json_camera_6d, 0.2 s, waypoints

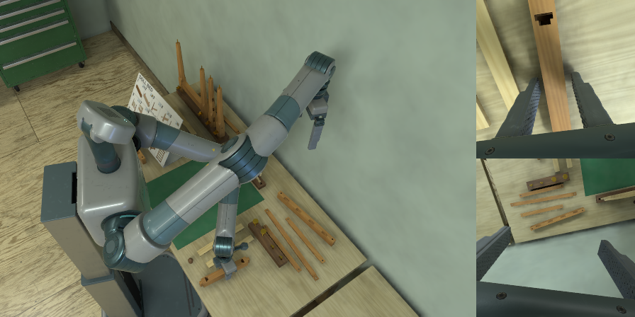R 216 -94 1303, -2 60 80, -23 -78 58, 128. L -56 483 1717, -1 60 80, 47 71 -53, 46. Base. Camera 2448, 2 -60 -80
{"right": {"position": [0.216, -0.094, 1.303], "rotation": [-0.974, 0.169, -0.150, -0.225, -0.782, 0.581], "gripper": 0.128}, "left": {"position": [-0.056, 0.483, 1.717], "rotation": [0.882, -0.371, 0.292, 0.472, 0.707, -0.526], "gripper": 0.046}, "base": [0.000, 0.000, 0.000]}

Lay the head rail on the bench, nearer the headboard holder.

{"right": {"position": [0.216, -0.093, 1.302], "rotation": [-0.974, 0.169, -0.150, -0.225, -0.782, 0.581], "gripper": 0.128}, "left": {"position": [-0.056, 0.483, 1.717], "rotation": [0.881, -0.372, 0.293, 0.473, 0.707, -0.526], "gripper": 0.000}, "base": [0.000, 0.000, 0.000]}
